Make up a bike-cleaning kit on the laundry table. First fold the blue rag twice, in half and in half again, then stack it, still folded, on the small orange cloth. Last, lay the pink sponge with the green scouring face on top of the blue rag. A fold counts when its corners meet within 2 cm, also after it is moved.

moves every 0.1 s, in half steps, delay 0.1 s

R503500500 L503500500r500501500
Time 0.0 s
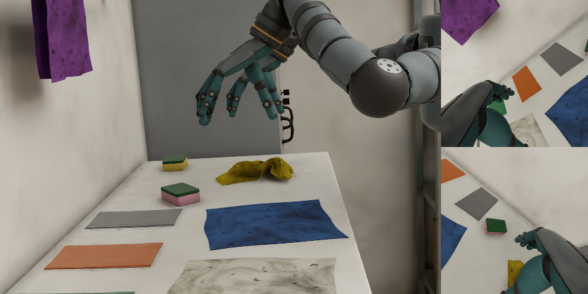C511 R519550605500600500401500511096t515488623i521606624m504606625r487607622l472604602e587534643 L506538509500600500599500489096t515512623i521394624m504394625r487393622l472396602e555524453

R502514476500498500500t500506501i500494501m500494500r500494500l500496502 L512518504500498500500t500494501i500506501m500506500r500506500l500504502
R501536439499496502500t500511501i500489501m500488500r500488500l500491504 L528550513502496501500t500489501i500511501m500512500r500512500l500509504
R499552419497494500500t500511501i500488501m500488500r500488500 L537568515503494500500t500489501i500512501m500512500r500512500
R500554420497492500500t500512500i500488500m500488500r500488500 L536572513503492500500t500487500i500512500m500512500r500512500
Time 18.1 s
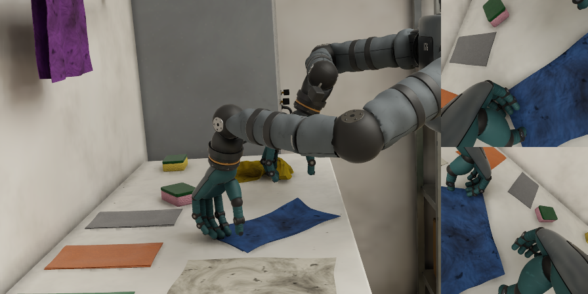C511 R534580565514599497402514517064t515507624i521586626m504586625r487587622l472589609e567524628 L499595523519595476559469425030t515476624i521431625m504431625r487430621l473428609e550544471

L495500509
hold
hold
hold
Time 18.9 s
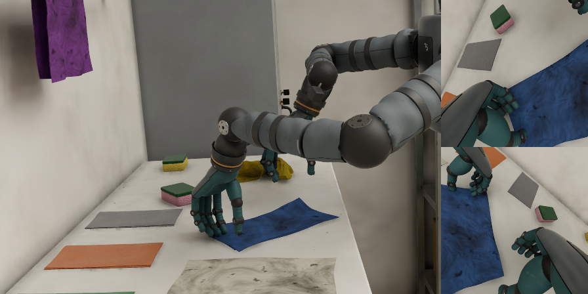C511 R534580565514599497402514517064t515507624i521586626m504586625r487587622l472589609e567524628 L498595524510599487561483422039t515480624i520424626m504426625r487426622l472424609e554546464

L511506493522498518500i501501500
L508510493520500516500i500501500
L505506497512502510500
L504500498505500504500
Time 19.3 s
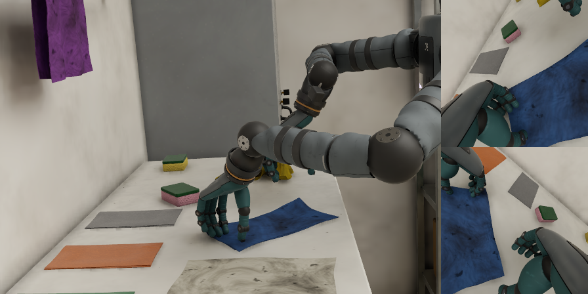C511 R534580565514599497402514517064t515507624i521586626m504586625r487587622l472589609e567524628 L499597523499600501562501422040t515481624i521425626m504426625r487425621l472423609e561550457

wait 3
L502502501
hold
L504502501
L504504501
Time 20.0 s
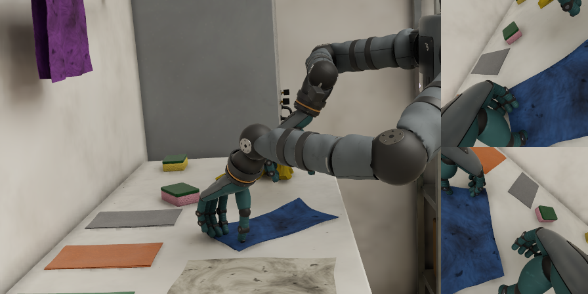C511 R534580565514599497402514517064t515507624i521586626m504586625r487587622l472589609e567524628 L499597523499600501562502422040t514481624i521425626m504426625r487425621l472423609e562550457

hold
L503504500
Lt501500500
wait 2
L502506501t501495500i500503500m500501500r500505500l500505500
L500506503501502498500t501484497i500509499m500504499r500506500l500506500
L501504506t503470491i500516496m500508497
L501504506t505459482i499523493m500513496r500504500l500504500
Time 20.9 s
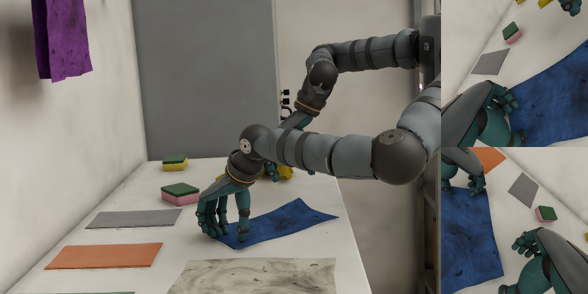C511 R534580565514599497402514517064t515507624i521586626m504586625r487587622l472589609e567524628 L499597523499600501562502421029t515473623i521430625m504428625r487430622l472428609e561550457

L499504504t504466484i499520493m500512497r500504500l500504500
R504498501 L500502503t502483492i500513496m500509499r500505500l500505500
L500502503t501490497i500511497m500505500r500506500l500506500
L502502501t500496500i500509498m500503500r500505500l500505500
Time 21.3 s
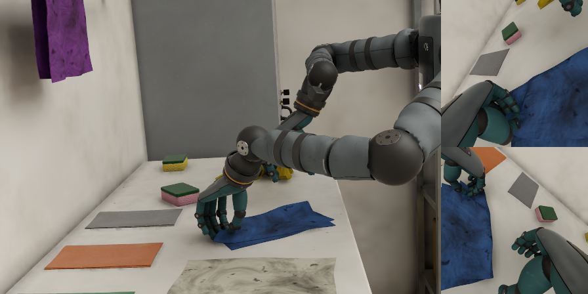C511 R534580565514599497402514517064t515507624i521586626m504586625r487587622l472589609e567524628 L498597524499600502562502421000t517452617i520439623m504438623r487434622l472432609e561550458

Lt499502502i500506499m500502500r500505500l500505500
Lt499506504i500504500m500501501r500504500l500504500
Lt498508504i500503500
L504504498t498508504i500501500m500500501r500501500l500501500
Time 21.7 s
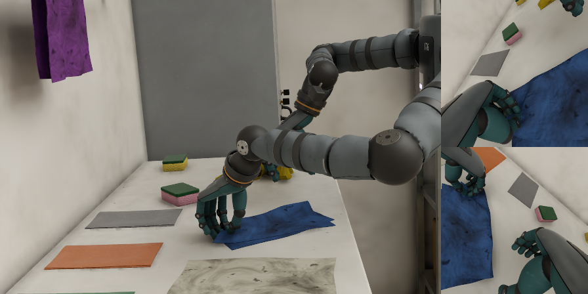C511 R534580565514599497402514517064t515507624i521586626m504586625r487587622l472589609e568524628 L498597524499600502562502421000t517454619i521439624m504438624r487440622l472438609e561550458

L505504497497498500500t498511503i500496501m500496501r500495500l500495500
L507504495t499515503i500492501m500493501r500490500l500490500
L508504493t499514502i500491501m500492501r500490500l500490500
L508504493500500500500t500513501i500491501m500493501r500493500
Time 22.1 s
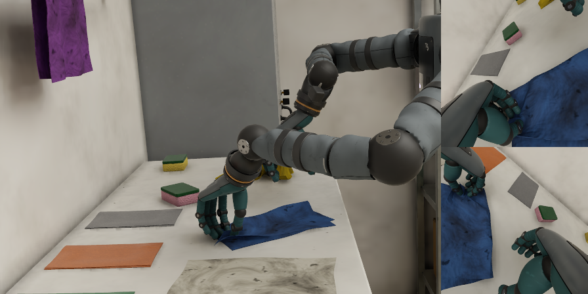C511 R535580565514599497402514517064t515507624i521586626m504586625r487587622l472589609e568524628 L498597524499600501562502422015t515467623i521437625m504435625r487435622l472433609e561550458

L508506493t500512501i501492501m500495501
Lt500511501m500496501
hold
Lt500508501i500497500
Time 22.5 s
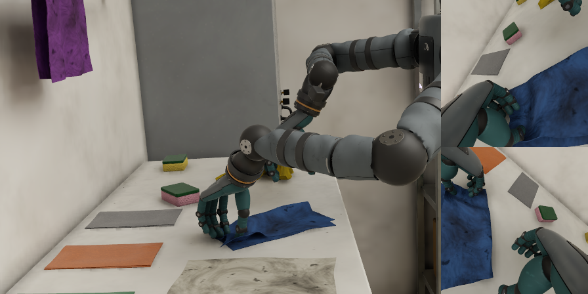C511 R535580565514599497402514517064t515507624i521586626m504586625r487587622l472589609e568524628 L499597523498600502562503422030t515475624i521430625m504430625r487430622l472429609e562550457

hold
Lt501504501i500499500m500499500r500502500l500501500
Lt501494499i500505499m500502499r500505500l500504500
R506502492502506501500t500504500i500497500m500496500r500496500l501495500 Lt502485497i499510498m500504499
R520510472503528505500t500505500i500496500m500495500r500495500l501494500 Lt503476493i499514497m500507498
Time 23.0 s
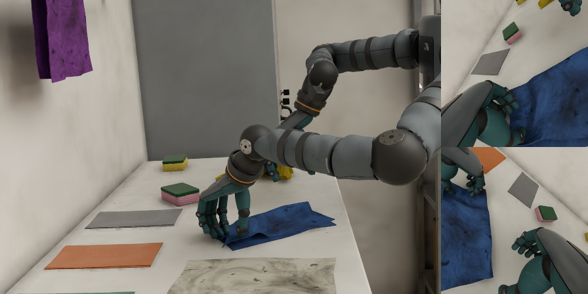C511 R535580564513599497403514519063t515508624i521586626m504586625r487586622l472588609e567524627 L499597523498600501562502422025t515472623i521432625m504432625r487434622l472432609e562550457

R532518454504544508500t500505500i500496500m500495500l500495500
R534520448502546510500t500504500i500496500m500495500r500495500l500496500e454520411 Lt501492498i500505499r500502500l501503500
R531520453504544508500t501500500i500500499m499500500e459502408 Lt499504502i500501500m500501501r500504500l501504500
R527522460505540507500t500505500i500497500m500499500e468500412 L504502498t499508503i500499501m500500501
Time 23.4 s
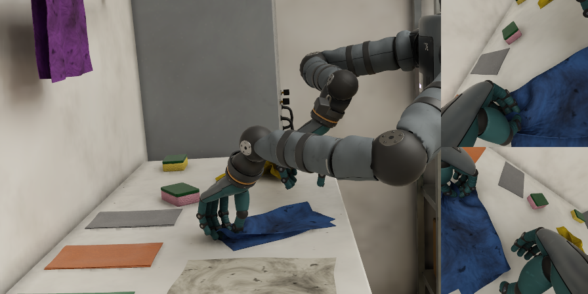C511 R541584554506600497414507550053t515513624i521581625m504580625r487580622l473581609e557527609 L499597523498600502562502422003t517456619i521440623m504437623r487437622l473435609e562550457

R524524468505534507500t500502500m500499500e478502426 Lt499509503r500503500l500503500
R519524477505528507500t500504500e485498439 Lt499507503i500498501m500499501r500502500
R515524484503522505500t499500500m500499500e492500450 Lt499506502l500502500
R512528489503518505500m500499500e496510463 Lt499505502i500497501m500499501
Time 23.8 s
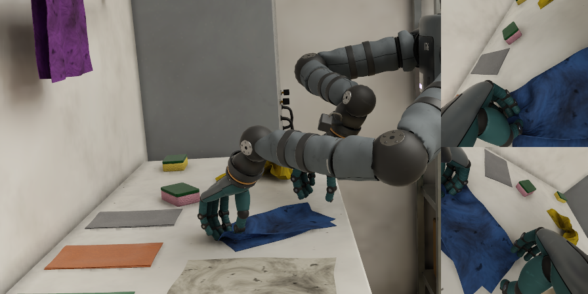C511 R545590548501600500427501568048t515516624i521579626m504579625r487579622l473581609e553528594 L499597523498600502562502422011t516464622i520439624m504437624r487440622l473438609e562550457

R508530493503514503500 Lt499505502
R505530497503510503500 Lt499505502
R506526499502506504500 Lr500501500
R506514499
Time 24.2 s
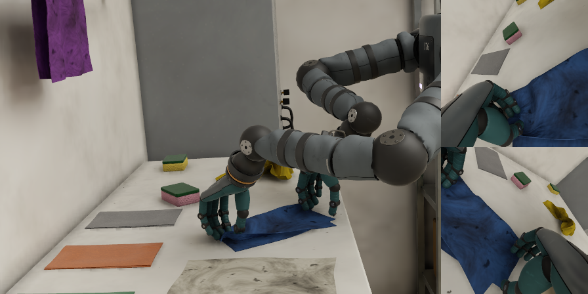C511 R546596547498600502433497574049t515515624i521579626m504579625r487579622l473581609e554532589 L499597523498600502562503422013t516465623i520437625m504437624r487440622l473439609e562550457

Ll500501500
R502500501t501500500
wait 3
R502500504
hold
hold
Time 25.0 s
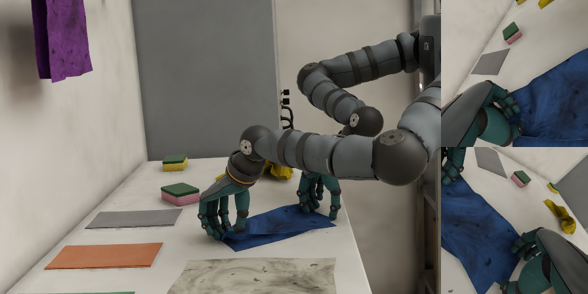C511 R546597547498600502433497574048t515515624i521579626m504578625r487579622l473581609e554533589 L499597523498600502562502422013t516465623i520437625m504437624r487441622l473440609e562550457

hold
R502502501
hold
R503504503
hold
hold
Rt499500500i500499500
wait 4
Rt500499500i500501500m500502501r500501500l500501500
R502504504501502498500t499498500i500502500m500503501r500502500l500502500 Lt499505501r500499500l500499500
Rt499499500r500501500l500501500 L503506503500502500500i501499501m500499501r500496500l500496500
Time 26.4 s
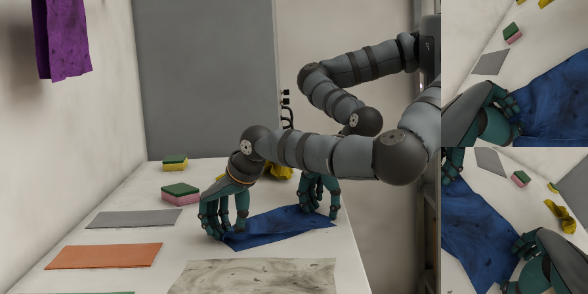C511 R546597547498600502433497574049t515515624i521579626m504578625r487579622l473581609e554533590 L499597523498600502562502422013t516465623i520437625m504437625r487441622l473440609e562550457

R501504506500504500500t499496500i500504499m500505500r500503500l500503500 L502506504500504500500t499508501i501496501m500496501r500492500l500491500
R499504507500504500500t500498500i500502499m500504500r500501500l500501500 L502506504t499506501i500498501m500498501r500494500l500494500
R499504507t500494500i500506499m500507500r500504500l500504500 L502506504498502499500t499511501i500493500m500493500r500492500l500492500
R501504506500504500500t500497500i500502500m500505500r500501500l500501500 L502506504498504499500t499508501i500496500m500497500r500499500l500499500
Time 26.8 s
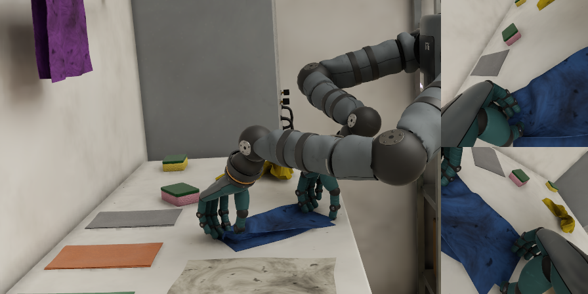C511 R545597548498600502435497576055t515512624i521582625m504582625r487581622l473584609e554533590 L499597524498600502561503421017t515468623i521436625m504435625r487434622l473432609e561550458

R501504506t500493500i500504501m500508500r500505500l500502500 L502504504t500514501i500490500m500491500r500495500l500495500
R501504506500502500500t500495500i500500501m500505500r500501500l500501500 L502504501500502500500t500511502i500494501m500495501r500499500l500499500
R501504506500502500500t501492500i500504501m500508500r500505500l500503500 L502504501500502500500t500515501i500490500m500491501r500495500l500494500
R501504506500504500500t501494500i500501500m500505500r500502500l500503500 L500504503i500494500m500495500r500497500l500497500
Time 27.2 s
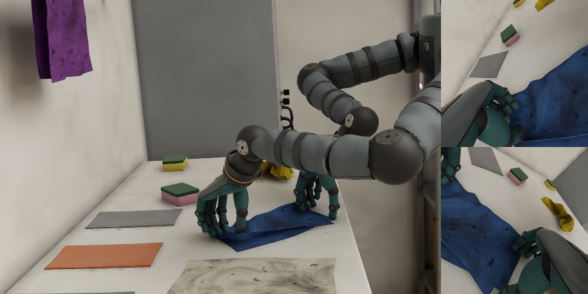C511 R545597549498600502436497577063t514508624i521585625m504588625r487585622l472586609e554533591 L498597525498600502559503419033t515476624i521428625m504428625r487430622l473428609e560550458

R501504506t501491499i500506499m500507500r500505500 L502506504498502499500t500514500i500492500m500493500r500495500l500495500
R501504506t501492499i500505499l500503499 Lt500512500i500493500
R502504504500502500500i500506500l500503499 L503504503
Lt500499500i500498500m500499500r500502500l500502500
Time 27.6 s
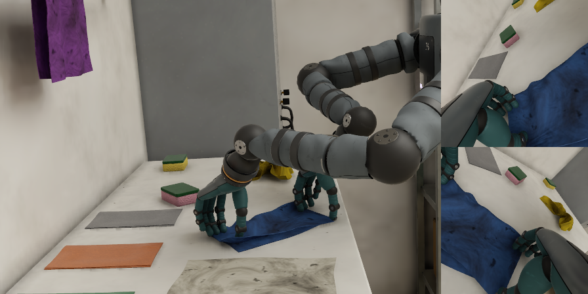C511 R544597549498600502438497578075t515501624i521590625m504593625r487590622l472590609e554533591 L498597525499600502558502419046t515485624i521424625m504422625r487425622l472423609e560550459

Rt500497500m500503500 Lt501484498i500506499m500504499r500504500l500503500
Rt500509501i500494500m500498500r500496500l500496501 Lt502469493i500514498m500508498l500503500
Rt500522501i500487500m500494501 L503504503t504458485i500522495m500512497
Rt502535498i499481499m500490500l500496501 Lt503468488i500518496m500511498r500503500l500503500
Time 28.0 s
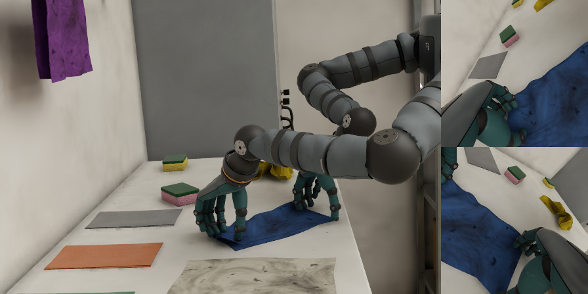C511 R544597549498600502438497579076t515501624i521590625m504594625r487588622l472590609e554533591 L498597525499600502558502419020t516466621i521432624m504427624r487429622l472426609e560550459

Rt502536495i499481499m500489500r500497500l500497500 Lt501487496i500510498r500505500l500506500
Ri500485498m500488499r500493500l500493500 Lt500498501m500505501r500507500l500507500
Rt500509498i500489499m500489500r500488500l500489500 Lt499503503i500506500m500503501r500507500l500507500
Rt499497501m500491500r500486500l500487500 Lt499508504i500503500m500501501l500505500
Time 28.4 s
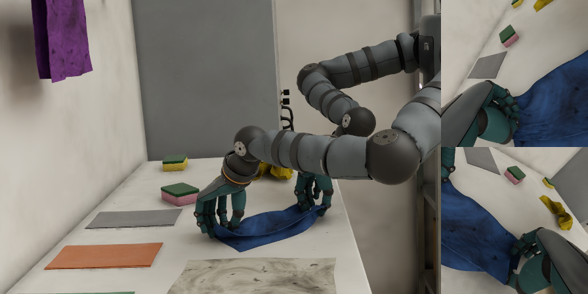C511 R544597550498600502438497579024t517537620i521570624m504580624r487582622l472583609e554533591 L498597525499600502558502419000t517451617i521438624m504436623r487434622l472432609e560550459

R503502503t499495502m500493500r500488500l500489500 Lt499508504m500500501r500505500l500504500
Rt499497501i500497500m500495500r500491500l500492500 Lt499504503i500503500m500501501r500504500l500504500
Rt499497501i500499500 Lt499504502i500500501m500500501
Rt499497502i500500501l500497500 Lt500504502r500502500
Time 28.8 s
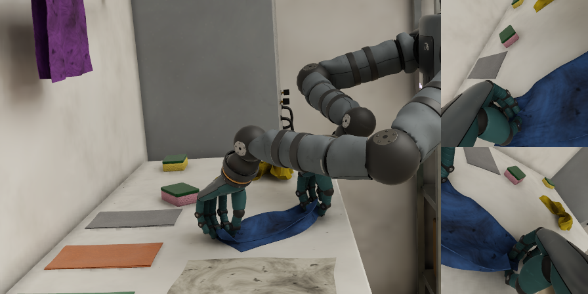C511 R544597550498600502438497579021t516532622i520565624m504573624r487568622l472570609e554533591 L498597525499600502558502419004t516459621i521441624m504438624r487440622l472438609e560550459

Rt499496502r500498500 Lm500500501r500502500l500502500
Rt500497501l500498500 Lt500504502
Rm500498500r500497500l500497500 Lt499504501
Rm500498501 Lr500501500l500501500
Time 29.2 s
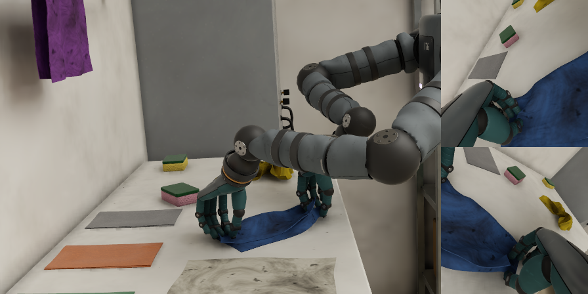C511 R544597550498600502438497579025t515528624i520565625m504571625r487564622l472566609e554533591 L498597525499600502558502419008t516463623i521440624m504438625r487442622l472440609e560550459

Lr500501500
Rt500499500
Lt500503501i500499501
Rt500499500
Rt500496501i501505501m500502501r500504500l500503501 Lt500505502i500496501m500497501r500497500l500497501
Rt500487501i501514502m500510501r500513501l500513502 Lt500513502i500488501m500490501r500489500l499488501
Rt500480501i500522501m500517501r500518501l499520500 Lt500520501i500482500m500484500r500485500l500481500
Rt500480500i500522500m500517500r500521500l500519499 Lt500521500i500483500m500484500r500482500l501485500
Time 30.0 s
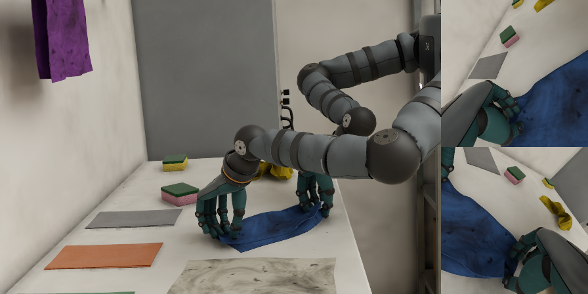C511 R544597550498600502438497579037t515521625i521571626m504575625r487571623l472573611e554533591 L498597525499600502558503419018t515468624i521435625m504434625r487437622l471434610e560550459

Rt500484499i500519499m500514499r500516499l502511498 Lt500519500i500486500m500487500r500486500l501488499
Rt500489498i500513498m500509499l502505499 Lt499516500i500490500m500495500
Rt500492499i500508499m500507500l501504499 Lt499514500i500490500m500499500
Ri500504499 Lt499513500i500490500
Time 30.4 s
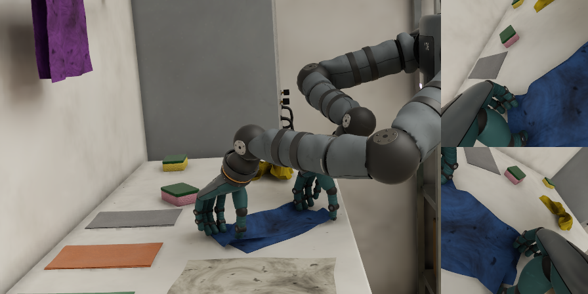C511 R544597550498600502438497579078t515501624i521594624m504592625r487590622l473589609e554533591 L498597525499600502558502419048t515484624i521423625m504419625r487420622l472419609e560550459

Rt500503501i500496501m500500501r500497500l500499500 Lm500501500
Rt500516501i500489501m500495500r500495500l500497500 Li500491500
Rt501529499i500483501m500491500 Li501491500
Rt502537496i500481500m500489500l500499500 Lt500509500i501489500m500499500r500498500l500498500
